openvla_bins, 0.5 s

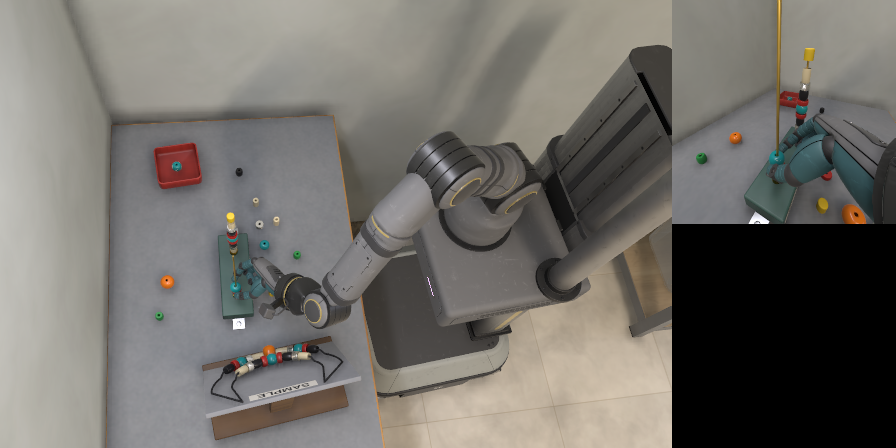R -184 117 1167, -73 41 54, -22 -90 38, 11, tips 12 24 105, 13 57 105, 6 38 53. Base. Camera 1959, 11 -42 -90

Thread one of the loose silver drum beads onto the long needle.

193 117 136 127 133 139 59 128 126 128 128 129 128 128 127 135 128 128 128
